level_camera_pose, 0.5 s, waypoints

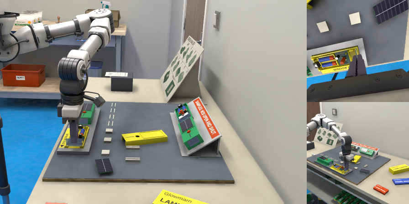R -225 467 940, 0 100 1, 6 1 -100, 2. Base. Camera 1346, 2 33 94, 100 -5 0
R444617485500600501506501400002 B500500500

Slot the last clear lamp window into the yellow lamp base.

R444619485500600500506500400013
